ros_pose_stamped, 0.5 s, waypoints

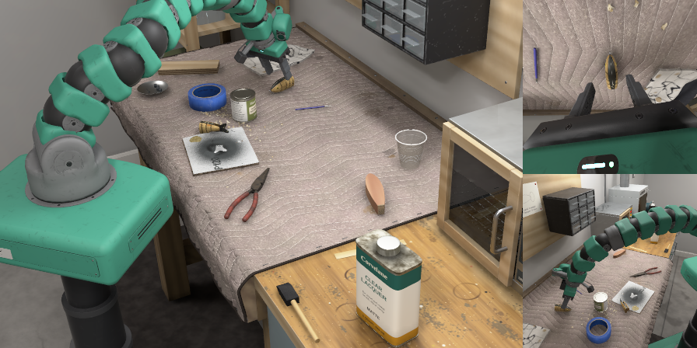R 785 -164 62, 38 -13 -92, 33 95 0, 56. Camera -1072 -898 980, 78 34 -53, 36 -93 -7
pose: {position: {x: 0.7845, y: -0.1644, z: 0.0620}, orientation: {x: 0.162, y: 0.965, z: -0.033, w: 0.202}}
gripper: {position: 0.0563}

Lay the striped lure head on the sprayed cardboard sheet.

pose: {position: {x: 0.7945, y: -0.1656, z: 0.0378}, orientation: {x: 0.218, y: 0.954, z: -0.045, w: 0.200}}
